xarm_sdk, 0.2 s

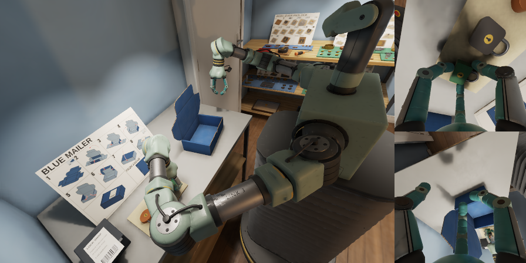R 553 -224 169, 6 18 -98, -65 76 10, 55, tips 0 -70 147, 28 12 145, 1 5 142. L 488 328 25, 0 0 -100, 47 88 0, 46, tips 0 34 147, 19 -11 147, -32 -19 147. Base. Camera 94 582 677, 48 -59 -65, -84 -53 -13
right.set_servo_cartesian([553.2, -224.3, 169.2, 174.0, 9.1, -140.5])
right.set_gripper_position(327)
right.move_thumb(0.0, -69.6, 146.9)
right.move_index(28.5, 12.1, 145.5)
right.move_middle(1.4, 5.4, 142.5)
left.set_servo_cartesian([488.3, 328.3, 25.0, 180.0, -0.2, 151.7])
left.set_gripper_position(277)
left.move_thumb(0.0, 33.9, 146.9)
left.move_index(19.2, -11.1, 146.7)
left.move_middle(-32.2, -18.8, 146.6)
base.move(0.0, 0.0, 0.0)

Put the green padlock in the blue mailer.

right.set_servo_cartesian([553.2, -224.2, 169.2, 173.9, 9.2, -140.5])
right.set_gripper_position(325)
right.move_thumb(0.0, -69.2, 147.2)
right.move_index(28.8, 11.9, 145.6)
right.move_middle(1.6, 5.3, 142.3)
left.set_gripper_position(245)
left.move_thumb(0.0, 31.0, 145.9)
left.move_index(16.0, -8.8, 144.8)
left.move_middle(-29.2, -16.8, 145.6)
base.move(0.2, 0.0, 0.0)
